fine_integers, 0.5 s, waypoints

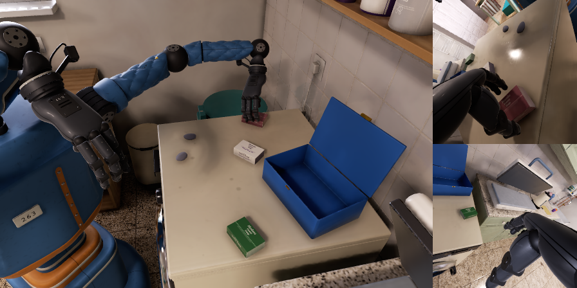R 430 47 1143, 0 0 -100, 100 0 0, 96, tips 17 -13 122, 29 106 124, 6 107 125, -18 107 121. L 433 685 895, 23 11 -97, -13 99 8, 73, tips 17 -2 123, 28 -91 125, 6 -92 125, -17 -92 121. Camera 841 -169 1516, -43 64 -64, 83 56 0
42990,4664,114304,-22211,-22209,53,9600,1682,-1267,12194,2905,10594,12350,560,10698,12462,-1797,10677,12109,43305,68502,89482,-1688,28944,1408,7337,1702,-161,12329,2764,-9145,12502,560,-9152,12458,-1665,-9214,12103

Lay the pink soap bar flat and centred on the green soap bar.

42974,4656,114338,-22212,-22208,27,9600,1682,-1267,12195,2905,10593,12350,560,10697,12462,-1797,10676,12109,43226,68473,87260,-1695,28923,1396,6927,1702,-561,12329,2764,-8946,12501,560,-8851,12458,-1665,-8914,12103
